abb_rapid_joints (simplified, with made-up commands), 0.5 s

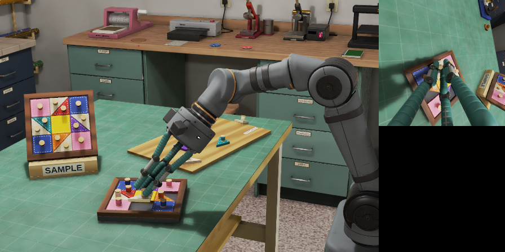R joints -88 90 14 93 25 54 12, 551 283 76, 51 45 -73, 55 48 68, 15. Torso joints 535. Camera 7 1317 641, 36 -87 -34, -93 -38 -2
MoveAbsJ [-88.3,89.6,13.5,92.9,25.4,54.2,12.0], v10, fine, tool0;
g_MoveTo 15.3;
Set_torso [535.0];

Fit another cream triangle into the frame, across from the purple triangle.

MoveAbsJ [-88.6,90.2,14.6,94.1,27.0,53.0,10.1], v20, fine, tool0;
g_MoveTo 0.2;
